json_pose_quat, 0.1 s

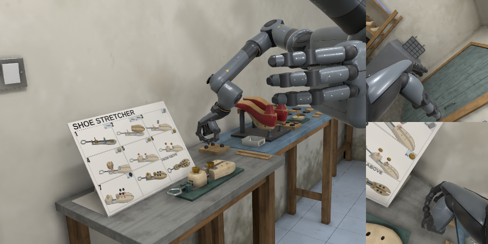R 420 -392 95, 1 0 -100, 67 -74 0, 5, tips 16 30 107, 25 57 110, 6 45 64, -14 43 57. L 375 424 430, 88 -48 -5, -48 -88 1, 96, tips 17 13 122, 29 -106 123, 6 -107 125, -18 -107 121. Base. Camera 532 894 465, -1 -98 -22, -100 3 -6
{"right": {"position": [0.420, -0.392, 0.095], "rotation": [0.000, 0.934, 0.357, 0.004], "gripper": 0.005, "thumb": [0.016, 0.030, 0.107], "index": [0.025, 0.057, 0.110], "middle": [0.006, 0.045, 0.064], "ring": [-0.014, 0.043, 0.057]}, "left": {"position": [0.375, 0.424, 0.430], "rotation": [0.174, 0.705, -0.175, 0.665], "gripper": 0.096, "thumb": [0.017, 0.013, 0.122], "index": [0.029, -0.106, 0.123], "middle": [0.006, -0.107, 0.125], "ring": [-0.018, -0.107, 0.121]}, "base": [0.000, 0.000, 0.000]}

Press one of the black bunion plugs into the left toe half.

{"right": {"position": [0.409, -0.339, 0.088], "rotation": [0.001, 0.949, 0.316, 0.004], "gripper": 0.000, "thumb": [0.018, 0.037, 0.105], "index": [0.024, 0.048, 0.104], "ring": [-0.013, 0.042, 0.057]}}
